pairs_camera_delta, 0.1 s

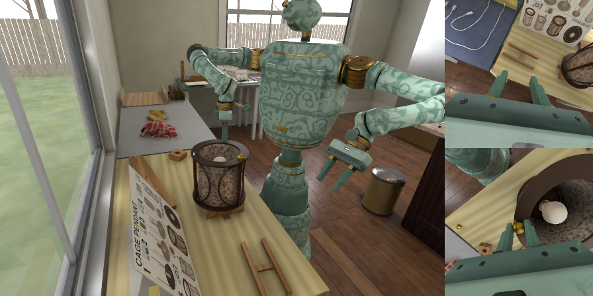R 11 -47 1043, -1 89 45, 0 45 -89, 24. L 310 100 733, -56 82 8, -48 -40 78, 47. Base. Camera 698, 2 -89 -45

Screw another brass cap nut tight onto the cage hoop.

R: position x=+0 y=+0 z=+1 rotation rx=-0.4 ry=+24.5 rz=+12.4 grip=-24 | L: position x=+0 y=+0 z=+0 | base forward=+0 left=+0 turn_left=+0.0
